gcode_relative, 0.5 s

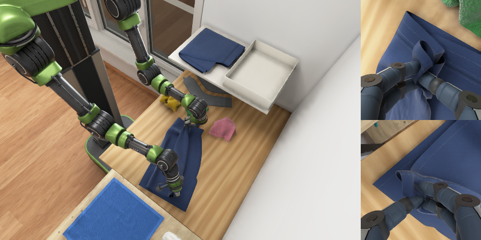R 700 -129 104, 0 0 -100, -93 37 0, 0, tips 0 -5 145, 12 6 147, -12 8 147. L 522 213 79, -40 -14 -91, 74 53 -41, 0, tips 0 5 143, 12 -9 146, -12 -8 147. Base. Camera 868 -368 1241, -30 42 -85, 76 64 5

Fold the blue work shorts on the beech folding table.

T1 G91 G1 X0.7 Y0.2 Z-21.1
T2 G91 G1 X0.4 Y0.0 Z-21.3
